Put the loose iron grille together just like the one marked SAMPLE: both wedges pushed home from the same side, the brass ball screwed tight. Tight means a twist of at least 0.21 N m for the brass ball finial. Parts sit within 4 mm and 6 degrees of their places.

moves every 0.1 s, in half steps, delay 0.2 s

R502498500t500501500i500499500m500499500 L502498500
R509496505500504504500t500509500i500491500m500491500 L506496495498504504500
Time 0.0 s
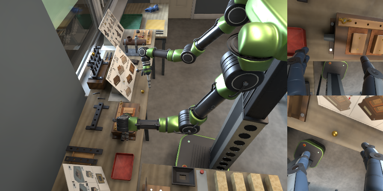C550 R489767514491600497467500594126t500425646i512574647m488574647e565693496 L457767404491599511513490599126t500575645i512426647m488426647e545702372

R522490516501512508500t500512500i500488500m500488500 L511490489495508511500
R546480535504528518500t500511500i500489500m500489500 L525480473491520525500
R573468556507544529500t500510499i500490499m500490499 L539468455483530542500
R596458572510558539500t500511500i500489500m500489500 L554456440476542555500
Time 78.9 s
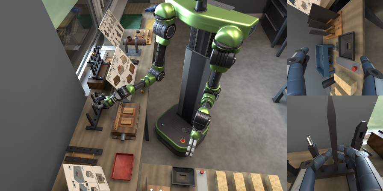C550 R394770462408533522521494598006t500488645i512510645m488511646e511762526 L553780366462556426518583553126t500575645i512426647m488426647e607763471

R510480503
R520474500
R534478498
R544486497
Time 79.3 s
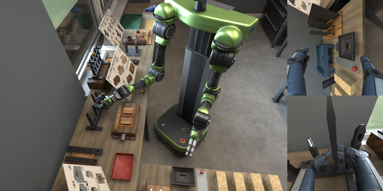C550 R395768463409534522521494598006t500488645i512510645m488511646e511763526 L553780366462556426518583554126t500575645i512426647m488426647e607763471

R550494497
R548498495
R538500498
R526498497
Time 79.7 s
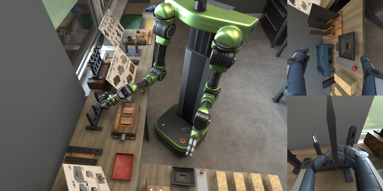C550 R402766462409534522521494598006t500488645i512510645m488511646e515763528 L553780366462556426518583553126t500575645i512426647m488426647e607763471

R514498500
hold
hold
hold
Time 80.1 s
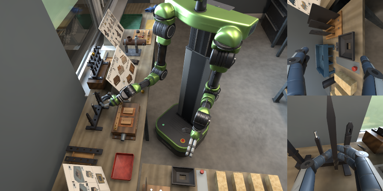C550 R406766461409534522521494598006t500488645i512510645m488511646e517764530 L553780366462556426518583553126t500575645i512426647m488426647e607763471

R496498502
R488498503498498500500
R473498507496498500500
R461500508494496503500
R453500509496496502500
R457504509496496502500
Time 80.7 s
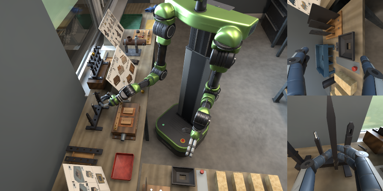C550 R404767462408535521520495598006t500488645i512510645m488511646e516764529 L553780366462556426518583553126t500575645i512426647m488426647e607763471

R467506508
R481512506498498500500t500529484
R492514503
R500514500
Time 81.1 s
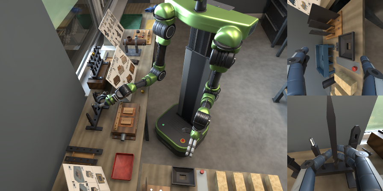C550 R396768463408534518518497598006t500488645i512510645m488511646e513763528 L553780366462556426518583553126t500575645i512426647m488426647e607763471

R502514502
R502512502
R502514502
R502516502
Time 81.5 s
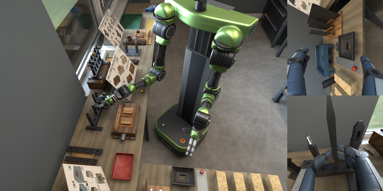C550 R395770463407534517518497598006t500488645i512510645m488511646e513763528 L553780366462556426518583553126t500575645i512426647m488426647e607763471

R500516502500500498500
hold
hold
hold
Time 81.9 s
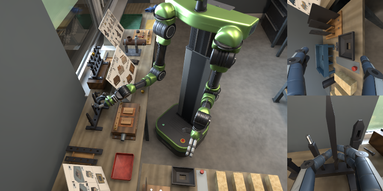C550 R395770463407533517517498598006t500488645i512510645m488511646e513763528 L554780366462556426518583553126t500575645i512426647m488426647e607763471

R502512502
R502508502
R502498502
R502490504
R510482503
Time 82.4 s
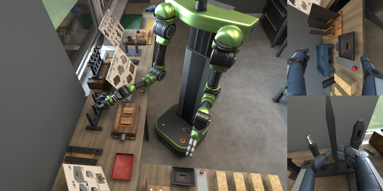C550 R395770463407533517517498598006t500488645i512510645m488511646e513763528 L554780366462556426518583553126t500575645i512426647m488426647e607763471

R518476502
R534478498
R546486497
R552494496
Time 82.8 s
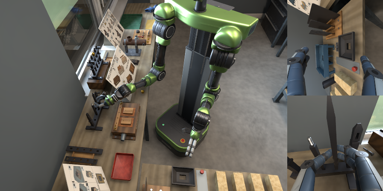C550 R396768463408534517517497598006t500488645i512510645m488511646e514763528 L553780366462556426518583553126t500575645i512426647m488426647e607763471

R548498497
R538500498
R524498499
R514498500
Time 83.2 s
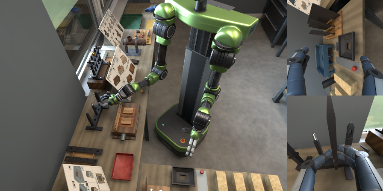C550 R404767462408534517517497598006t500488645i512510645m488511646e518764531 L553780366462556426518583553126t500575645i512426647m488426647e607763471

hold
Rt500529483i500475486m500474486
R502498502
hold
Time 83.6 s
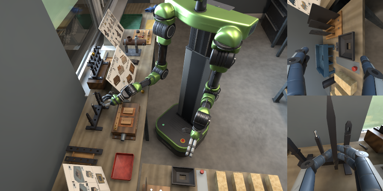C550 R407767462408534517517498598006t500488645i512510645m488511646e519764532 L553780366462556426518583553126t500575645i512426647m488426647e607763471

hold
R496498500
R488498501500498500500
R472498503
R460500506500498500500
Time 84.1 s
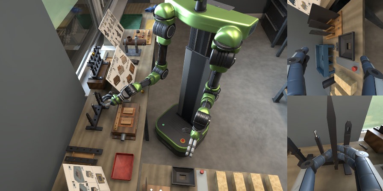C550 R407767462408534517517497598006t500488645i512510645m488511646e519764532 L553780366462556426518583553126t500575645i512426647m488426647e607763471

R453500507500496500500
R451500507
R456502507
R468504505500498500500
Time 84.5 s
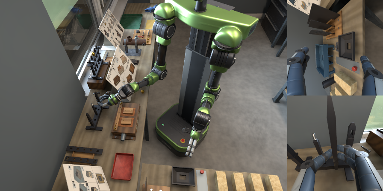C550 R401767462407534516516497599006t500488645i512510645m488511646e516764530 L553780366462556426518583554126t500575645i512426647m488426647e607763471

R482504502
R494504501
hold
R502500502
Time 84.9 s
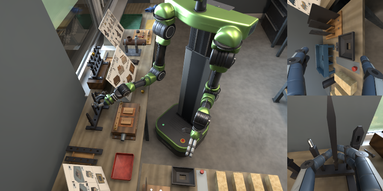C550 R394768463407534515515497599006t500488645i512510645m488511646e513763528 L553780366462556426518583553126t500575645i512426647m488426647e607763471

hold
hold
R500500502
R500502502
R500506502
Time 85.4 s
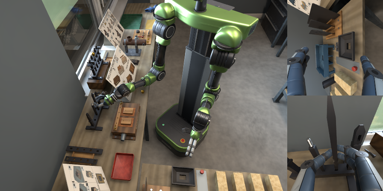C550 R394769463407534515514497599006t500488645i512510645m488511646e513763528 L553780366462556426518583553126t500575645i512426647m488426647e607763471

R500510502
R502512502
R502512502
R502510500
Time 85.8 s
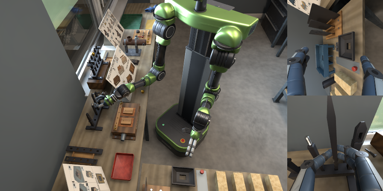C550 R394770463407534515514497599006t500488645i512510645m488511646e513763528 L553780366462556426518583553126t500575645i512426647m488426647e607763471

R502508500
hold
hold
hold
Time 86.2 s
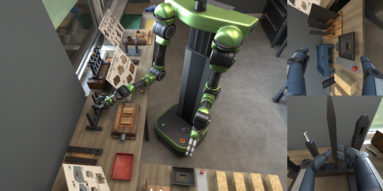C550 R394772463407534515515497599006t500488645i512510645m488511646e513763528 L553780366462556426518583553126t500575645i512426647m488426647e607763471

R502502502
R502506502
R502514502
R500518502
R500518502
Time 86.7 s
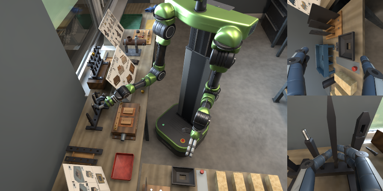C550 R394773463407534515514497599006t500488645i512510645m488511646e513763528 L553780366462556426518583553126t500575645i512426647m488426647e607763471

R502514502
R502508502
Rt500530483i500475487
hold
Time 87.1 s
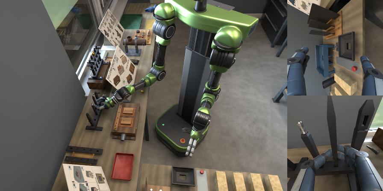C550 R394776463407534515515497599006t500488645i512510645m488511646e513763529 L553780366462556426518583553126t500575645i512426647m488426647e607763471

hold
Rt500516492i500487494m500486494
R504504502t500499500i500499500m500499500
Rt500498500i500501500m500501500
R506504501t500498500i500503500m500503500
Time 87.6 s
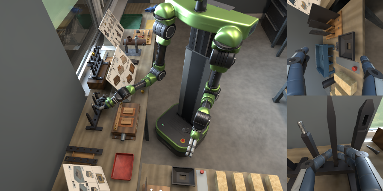C550 R394776463407534515514497599007t500487645i512511645m488512646e513763529 L553780366462556426518583553126t500575645i512426647m488426647e607763471

R508502501t500498500i500504500m500504500
R512498499t500498500
R528496497t500498500m500502500
R544492495t500498500i500502500m500501500
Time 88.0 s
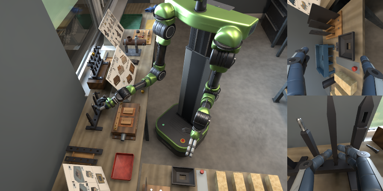C550 R395777463407534515515497599013t500484646i512514646m488515646e514763529 L553780366462556426518583554126t500575645i512426647m488426647e607763471

R560480495498498500500t500498500i500502500m500501500
R564460497m500502501
R559426502496494500500i500502501
R547394509496490500500
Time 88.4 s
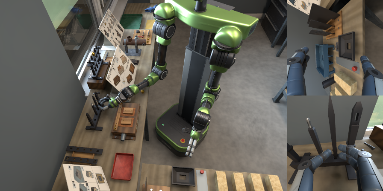C550 R403775462407534514514498599018t500482646i512516646m488516646e517764531 L553780366462556426518583553126t500575645i512426647m488426647e607763471

R534370516494488501500
R527358525492488501500
R519356540490486505500
R512360555489486507500
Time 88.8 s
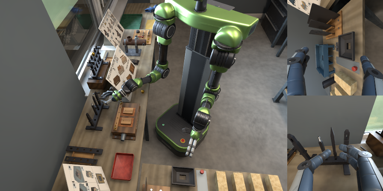C550 R411757463406534507508501600020t500481646i512518647m488518647e522764535 L553780366462556426518583553126t500575645i512426647m488426647e607763471

R506372576487486511500
R500386593484486516500
R496412613480486522500
R492436628475488527500
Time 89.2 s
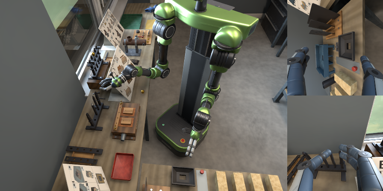C550 R412733473405530497499508600020t500481646i512518647m488518647e522764536 L553780366462556426518583553126t500575645i512426647m488426647e607763471

R491460642473492529500
R495474652473494527500
R501484655476498521500
R507490656479500512500
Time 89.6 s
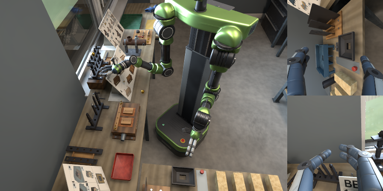C550 R411722496402515486489521597020t500481646i512518647m488518647e531764541 L553780366462556426518583553126t500575645i512426647m488426647e607763471

R513498656484502502500
R517502655487504495500
R521502653491504487500
R525500652494506481500
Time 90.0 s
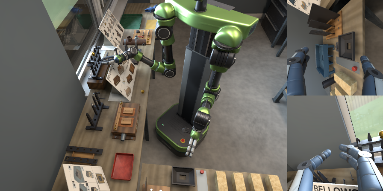C550 R412720523402507484487532594020t500481646i512518647m488518647e539763537 L553780366462556426518583553126t500575645i512426647m488426647e607763471

R529500652495508474500
R531502652497510470500
R527502652498514464500
R523502652500522460500
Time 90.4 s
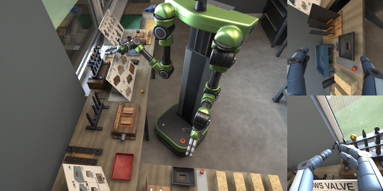C550 R416720550402517487494537593020t500481646i512518647m488518647e531764534 L553780366462556426518583553126t500575645i512426647m488426647e607763471

R515506651499530454500
R506516648499536452500
R494530644495542450500
R481546639493548451500
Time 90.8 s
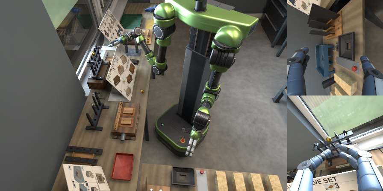C550 R419721577408540499514537592020t500481646i512518647m488518647e518764545 L553780366462556426518583553126t500575645i512426647m488426647e607763471

R468564626486552447500
R456578615478554446500
R447592600468554443500
R439604589459554442500
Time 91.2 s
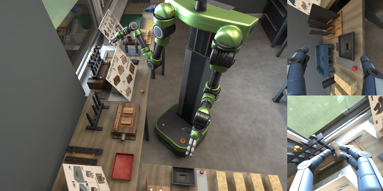C550 R416731601427566519549532581020t500481646i512518647m488518647e508761558 L553780366462556426518583553126t500575645i512426647m488426647e607763471

R432612578451554443500
R427616568446554446500
R426618560444556452500
R425616552445556456500
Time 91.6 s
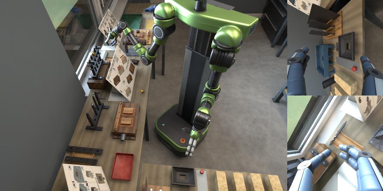C550 R406750617461590516581526552020t500481646i512518647m488518647e495755568 L553780366462556426518583553126t500575645i512426647m488426647e607763471

R430608544450554463500
R438598537454550469500
R445586530461544474500
R452572525468538479500
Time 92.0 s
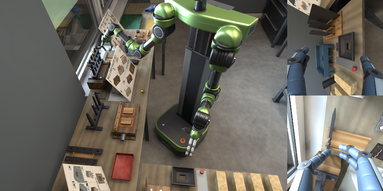C550 R393771627488599492598513515020t500481646i512518647m488518647e481744578 L553780366462556426518583553126t500575645i512426647m488426647e607763471

R466552516476528487500
R477534509485520492500
R488518501
R494506499498506498500
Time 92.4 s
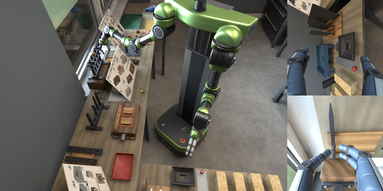C550 R386783631497597474600502493020t500481646i512518647m488518647e471731586 L553780366462556426518583553126t500575645i512426647m488426647e607763471

hold
hold
hold
hold
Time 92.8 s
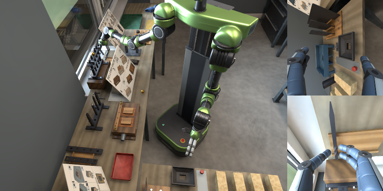C550 R384785631497596472599500489020t500481646i512518647m488518647e469728588 L553780366462556426518583553126t500575645i512426647m488426647e607763471

hold
R504498498
hold
R504498498
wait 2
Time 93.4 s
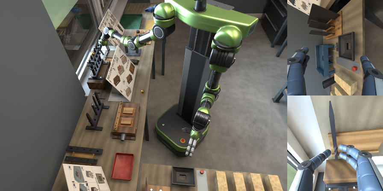C550 R385785631497596473599500489020t500481646i512518647m488518647e469728587 L553780366462556426518583553126t500575645i512426647m488426647e607763471

R504504498
R504516496
R503532494
R501544494
R502546496
R502540498
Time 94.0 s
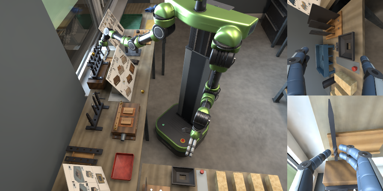C550 R385788630497596473599500489020t500481646i512518647m488518647e469729587 L553780366462556426518583553126t500575645i512426647m488426647e607763471

R502528498
R504516500
R504508500
hold
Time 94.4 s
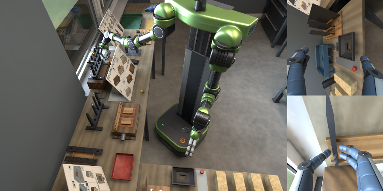C550 R385796630497596472599500489020t500481646i512518647m488518647e468728587 L553780366462556426518583553126t500575645i512426647m488426647e607763471

hold
hold
R502498502t500504500i500495500m500495500
Rt500505500m500494500
R502498502t500505500i500494500
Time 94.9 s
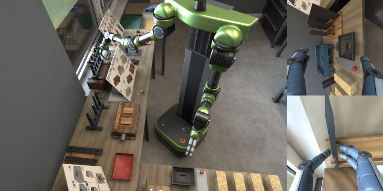C550 R385797630497596473599500489020t500481646i512518647m488518647e468728587 L553780366462556426518583553126t500575645i512426647m488426647e607763471

Rt500505500i500494500m500494500
Rt500501500i500494500m500499500
Rt500501499i500499499m500497499
R502496500t500514494i500490496m500488495
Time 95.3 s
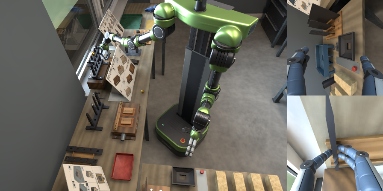C550 R385797630497596473599500489011t500485646i512513647m488514648e468727588 L553780366462556426518583553126t500575645i512426647m488426647e607763471

R502492500t500526486i500481490m500479490
R502482500t500533479i500474486m500472485
R502470500t500531480
R504452500t500529482
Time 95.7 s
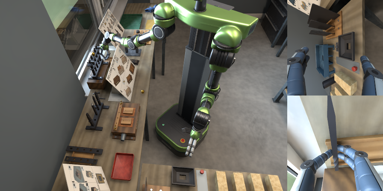C550 R385797630497596473599500489007t500488645i512511647m488513647e468727588 L553780366462556426518583553126t500575645i512426647m488426647e607763471

R506438497502500500500
R514422496510498503500i500473485
R526410495523498506500
R546402493535496508500
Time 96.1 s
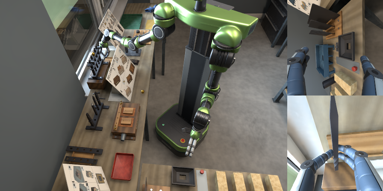C550 R385789630497596474599500489006t500489644i512511647m488513647e469729587 L553780366462556426518583553126t500575645i512426647m488426647e607763471

R559398489547496511500
R570392482556494512500
R575384472562494513500
R574376456564492513500
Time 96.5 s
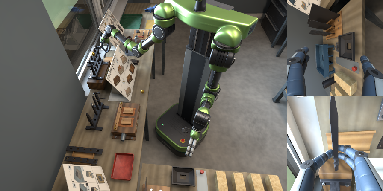C550 R392772629491600496599508492006t500489644i512511647m488513647e477741579 L553780366462556426518583553126t500575645i512426647m488426647e607763471

R570376438564490513500
R560380421562486513500t500528484m500471484
R548388406560482514500
R534398392556478514500
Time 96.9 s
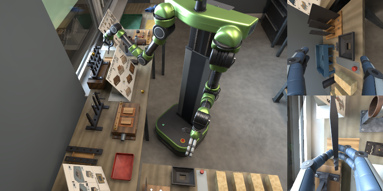C550 R404751622481592533598519503006t500489644i512511647m488513647e488752566 L553780366462556426518583553126t500575645i512426647m488426647e607763471

R521412379552474516500
R508430368550472517500
R497450360546472519500
R490466352543472521500
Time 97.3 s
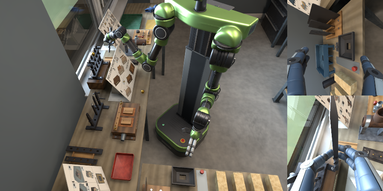C550 R409733603467574558594524523006t500489644i512511647m488513647e497759552 L553780366462556426518583553126t500575645i512426647m488426647e607763471

R489476348539472526500
R491480348533472529500
R494480350526472533500
R498480349518470534500
